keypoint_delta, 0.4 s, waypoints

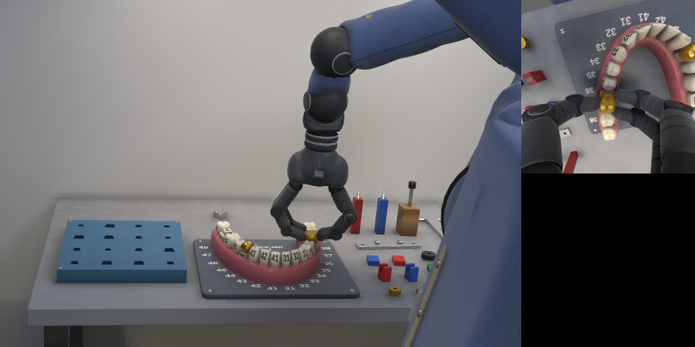R 132 561 1422, -2 100 0, -99 -2 13, 20, tips 0 -23 158, 15 20 159, -15 20 160. Base. Camera 1420, 2 30 95, 100 -7 0

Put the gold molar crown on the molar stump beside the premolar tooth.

R500500499505500500496500501t500498500i500502500m500502500 B500500500
